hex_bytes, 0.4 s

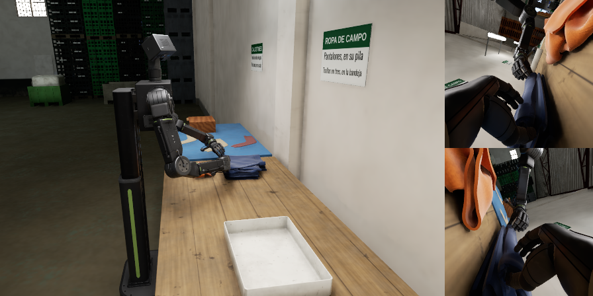R 14 612 1717, 34 73 60, -33 -51 80, 36, tips 12 15 104, 18 63 105, 3 64 105, -10 63 102, -24 64 92. L -20 612 1932, 55 70 -46, 0 55 84, 40, tips 13 -11 104, 18 -64 105, 3 -63 106, -11 -63 102, -23 -65 92. Base. Camera 1470, 0 28 96, 100 1 0

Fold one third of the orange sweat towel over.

8008008008008008008D38008008008008008008008008008008008008008008007F67F97F88008008008F47F27D38107F980E7FC800800800800800800800800800800800800
